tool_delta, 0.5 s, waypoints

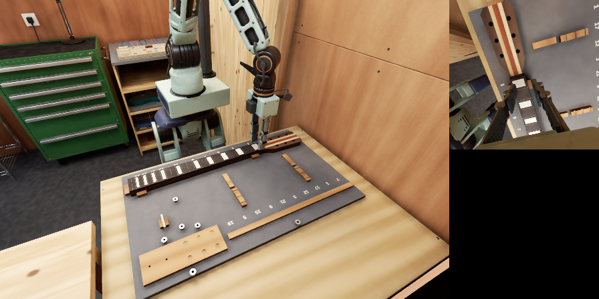R 118 481 632, 0 100 0, 41 0 -91, 39. Base. Camera 561, 0 64 77, 100 1 0

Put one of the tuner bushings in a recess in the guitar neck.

R469701493500500500483 B500500500
